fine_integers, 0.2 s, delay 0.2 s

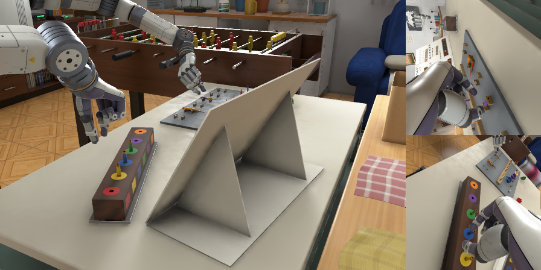R 397 -242 134, 0 0 -100, 25 97 0, 10, tips 15 29 124, 15 64 125, 6 43 74, -10 40 66, -22 39 60. L 570 368 47, 64 -29 -71, 41 91 0, 11, tips 15 -28 125, 15 -65 125, 6 -44 74, -10 -40 66, -21 -39 60. Base. Camera 651 -969 448, -5 92 -40, 100 5 0
39677,-24177,13391,-3932,-31153,23,958,1524,2934,12420,1544,6446,12543,614,4339,7412,-1004,4048,6618,-2155,3880,5987,57045,36846,4737,4979,23178,-2081,1083,1485,-2841,12450,1501,-6490,12520,623,-4358,7398,-964,-4034,6570,-2142,-3929,5952,0,0,0

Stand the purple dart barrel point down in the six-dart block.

39697,-24183,13373,-3931,-31153,23,937,1524,2914,12423,1541,6437,12505,603,4338,7358,-1012,4085,6577,-2109,3883,6023,58123,36396,3357,5000,23139,-2021,1101,1483,-2856,12448,1479,-6454,12514,636,-4371,7384,-969,-4034,6583,-2124,-3930,5956,4,4,1
